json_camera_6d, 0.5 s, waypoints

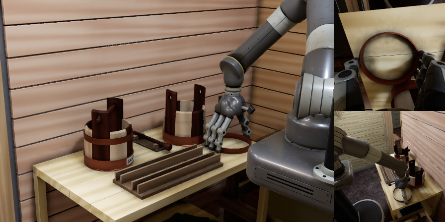R 231 104 1643, -2 95 31, -81 17 -57, 152, tips 0 -91 176, 30 82 179, 0 88 178, -30 82 179. Base. Camera 630, 2 -95 -31
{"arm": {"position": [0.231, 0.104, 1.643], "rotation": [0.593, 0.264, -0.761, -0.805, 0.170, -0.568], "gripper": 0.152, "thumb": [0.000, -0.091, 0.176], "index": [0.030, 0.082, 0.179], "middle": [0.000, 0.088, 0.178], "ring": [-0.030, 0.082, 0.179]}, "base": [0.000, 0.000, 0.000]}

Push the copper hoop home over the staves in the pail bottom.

{"arm": {"position": [0.230, 0.031, 1.620], "rotation": [0.593, 0.263, -0.761, -0.805, 0.166, -0.569], "gripper": 0.140, "thumb": [0.000, -0.056, 0.183], "index": [0.030, 0.065, 0.183], "middle": [0.000, 0.066, 0.183], "ring": [-0.030, 0.064, 0.183]}, "base": [0.001, 0.000, 0.000]}
